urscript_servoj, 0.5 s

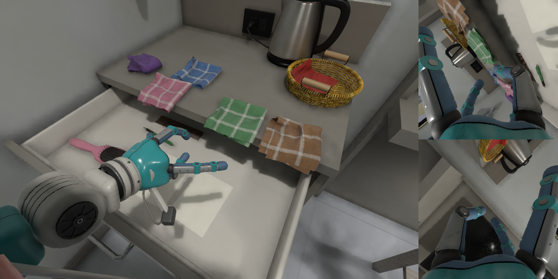R joints 4 34 -29 124 -10 -43 42, 484 -206 349, 93 25 -26, 25 7 97, 18, tips 0 -16 123, 96 0 109, 0 16 123, -96 0 108. L joints -36 -1 -15 113 6 -12 -2, 331 213 175, 92 -10 -39, -40 -17 -90, 28, tips 0 21 123, 96 0 108, 0 -21 123, -92 0 112. Torso joints 521. Base. Head 31 49. Camera 142 41 482, 56 34 -75, 52 -85 0
servoj([0.0739, 0.5897, -0.5039, 2.1695, -0.1799, -0.7436, 0.7359]) # right
rq_move(219) # right
set_thumb([0.000, -0.016, 0.123]) # right
set_index([0.096, 0.000, 0.109]) # right
set_middle([0.000, 0.016, 0.123]) # right
set_ring([-0.096, 0.000, 0.108]) # right
servoj([-0.6292, -0.0261, -0.2702, 1.9735, 0.1071, -0.2097, -0.0322]) # left
rq_move(198) # left
set_thumb([0.000, 0.021, 0.123]) # left
set_index([0.096, 0.000, 0.108]) # left
set_middle([0.000, -0.021, 0.123]) # left
set_ring([-0.092, 0.000, 0.112]) # left
set_torso([0.521])
set_base([0.000, 0.000, 0.0000])
set_head([0.5480, 0.8490])

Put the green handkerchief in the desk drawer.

rq_move(220) # right
set_thumb([0.000, -0.015, 0.123]) # right
set_index([0.096, 0.000, 0.108]) # right
set_middle([0.000, 0.015, 0.123]) # right
set_ring([-0.096, 0.000, 0.109]) # right
servoj([-0.4524, -0.1018, -0.2203, 1.7895, 0.0799, -0.1913, -0.0391]) # left
set_index([0.096, 0.000, 0.109]) # left
set_ring([-0.096, 0.000, 0.109]) # left
set_head([0.5460, 0.8463])
